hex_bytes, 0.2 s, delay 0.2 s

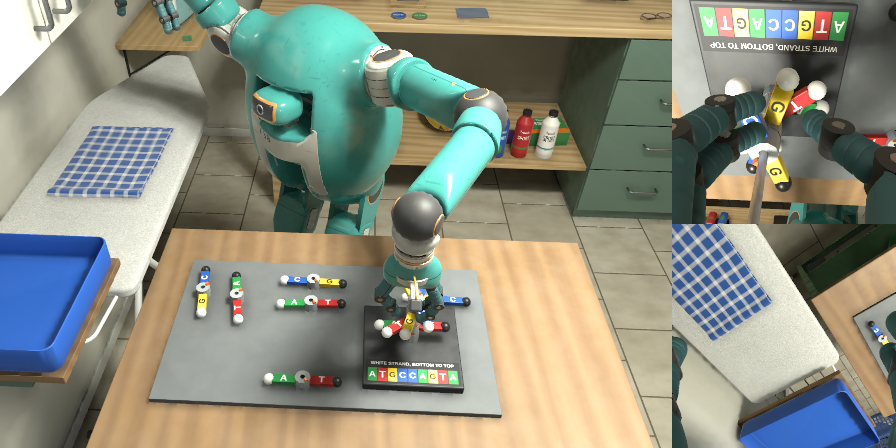R -389 491 1256, 0 100 0, 83 0 -56, 126, tips 0 -75 146, 12 74 147, -12 74 147. L 127 785 717, 4 99 14, -100 3 8, 24, tips 0 21 146, 12 -20 147, -12 -20 147. Base. Camera 949, 0 64 77, 100 0 0

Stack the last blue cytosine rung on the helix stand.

800800800800800800000800800800800800800800800800713A078B48807FAB4CD08800800800800800800800800800800800800
